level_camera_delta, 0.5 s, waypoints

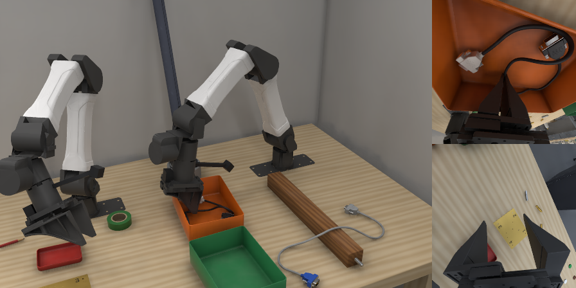R -291 648 839, 41 82 -39, 0 -42 -91, 75. L -72 740 1060, -15 98 -17, 36 -10 -93, 3. Camera 759, -1 46 89, 100 2 0

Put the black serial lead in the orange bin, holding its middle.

R500500500 L502500499499501499517
